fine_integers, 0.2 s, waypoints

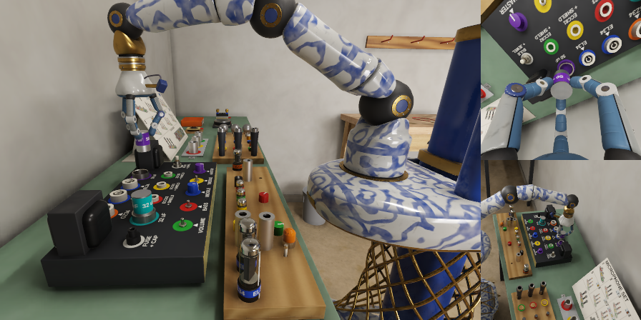R 659 -56 183, -2 -1 -100, 88 47 -2, 31, tips 0 -22 147, 21 12 146, -20 12 147. Base. Camera 435 577 318, -5 -95 -32, -100 5 1
65854,-5560,18290,-16056,-26889,313,3118,0,-2228,14678,2148,1232,14632,-2042,1209,14680,0,0,0

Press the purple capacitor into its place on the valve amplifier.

67244,-5005,15077,-15867,-27056,19,1662,0,-1903,14593,1864,1099,14545,-1630,889,14512,0,-8,-1
